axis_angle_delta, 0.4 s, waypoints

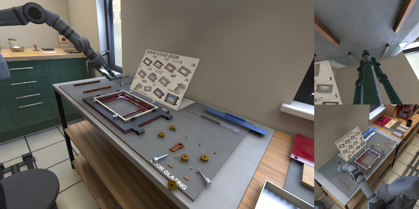R 704 30 63, 64 0 -77, -38 86 -32, 30. Base. Camera 127 -974 385, 67 61 -43, 70 -71 7

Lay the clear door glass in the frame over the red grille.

position: 1.6 0.0 -2.4; rotation: -0.21 -0.98 0.00 0.3
base: 0.0 0.0 0.0
